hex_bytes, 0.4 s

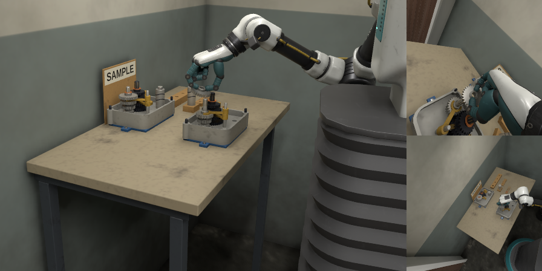R 4 326 1188, -20 98 -3, -97 -20 -16, 8, tips 19 30 107, 18 61 109, 6 45 63, -10 43 56, -22 41 51. Base. Camera 1261, 1 36 93, 100 -4 0

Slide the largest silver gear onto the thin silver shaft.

89875C86D82A7FB83CFFF800800800800800800800800800800800800800800800800800800
